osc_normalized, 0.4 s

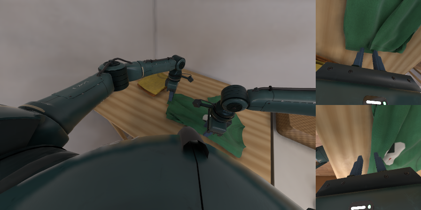R 342 -142 843, 0 0 -100, 100 -8 0, 33. L 535 45 795, -21 1 -98, -98 8 21, 26. Base. Head 14 53. Camera 101 18 1277, 59 15 -79, 25 -97 0

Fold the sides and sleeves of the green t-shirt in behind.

[-0.043, -0.138, -0.003, 0.000, 0.000, 0.000, 0.36, -0.009, -0.002, 0.130, 0.000, 0.000, 0.000, 0.50, 0.000, 0.000, 0.000, 0.000, 0.000]
